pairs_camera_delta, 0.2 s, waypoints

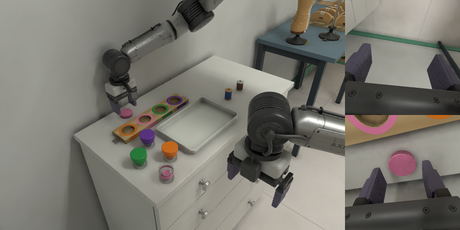R -175 -34 1007, 5 79 61, -72 45 -53, 61. L 175 144 582, 5 79 61, 72 39 -57, 94. Base. Camera 618, -5 -79 -61

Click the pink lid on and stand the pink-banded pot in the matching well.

R: position x=+1 y=+9 z=+7 | L: position x=+0 y=+0 z=+0 | base forward=+0 left=+0 turn_left=+0.0
